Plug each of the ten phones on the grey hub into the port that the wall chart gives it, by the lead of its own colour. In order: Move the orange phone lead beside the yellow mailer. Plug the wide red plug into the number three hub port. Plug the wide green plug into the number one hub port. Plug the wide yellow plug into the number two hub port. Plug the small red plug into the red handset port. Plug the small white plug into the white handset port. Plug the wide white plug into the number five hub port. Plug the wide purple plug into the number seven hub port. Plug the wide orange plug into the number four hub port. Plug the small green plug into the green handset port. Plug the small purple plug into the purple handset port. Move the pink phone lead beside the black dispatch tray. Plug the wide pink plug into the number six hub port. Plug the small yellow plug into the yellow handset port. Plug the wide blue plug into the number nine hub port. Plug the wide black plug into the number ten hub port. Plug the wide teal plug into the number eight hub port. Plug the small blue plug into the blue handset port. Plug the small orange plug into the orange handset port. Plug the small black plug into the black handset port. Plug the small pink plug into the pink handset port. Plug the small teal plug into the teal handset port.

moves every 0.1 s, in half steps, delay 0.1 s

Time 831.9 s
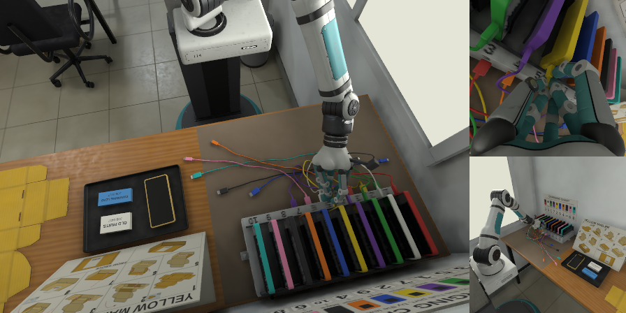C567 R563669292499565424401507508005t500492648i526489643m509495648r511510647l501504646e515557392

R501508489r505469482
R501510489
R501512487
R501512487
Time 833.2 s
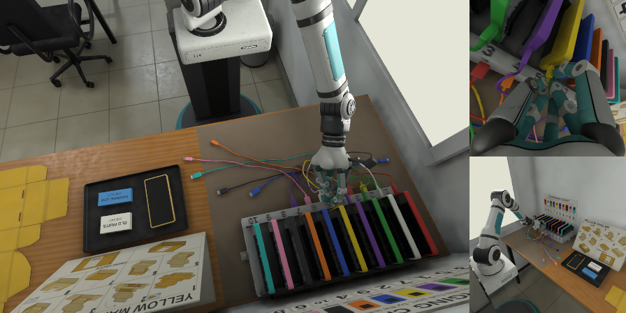C567 R564670291499559420401510508006t500493648i527490643m510495648r512509646l502505646e516559392

R501504489491498498500r502472485
R501502489491498498500m476486484l520502487
R501502489491500498500
R501500489
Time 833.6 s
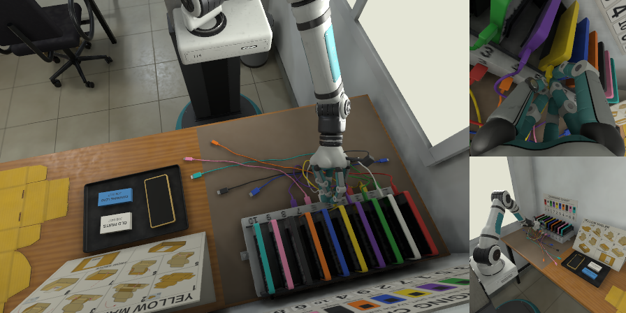C567 R563670291501553415401512507007t500493648i526490643m510494647r512509646l502505646e517560391

hold
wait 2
R502498493t500520488i492502497m478486484r504473485l519502487
R503498495t500512492i493502499m483492490r499480491l510499493
Rt500494498i496501502m494508498r490496498l490493502
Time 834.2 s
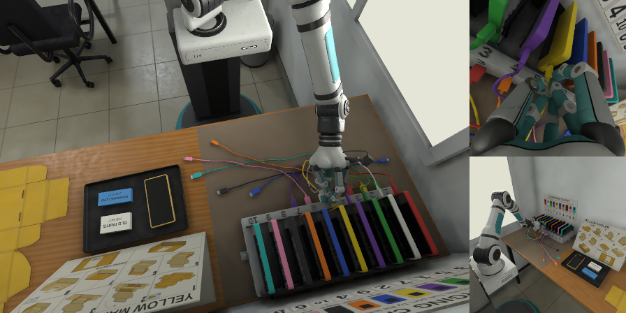C567 R563671291500553415401512507007t500493648i524493642m510494647r512509646l502504645e517560391

R503496497500498498500t500492497i497501504m506521502r476508502l479490503
R504494501494498493500t500488499i497500503m504523500r474509499l476488500
R505492505489498488500t500487500m504523502r482513500l480490500
R504492509486498485500t500489501m502512500r491506500l490495500
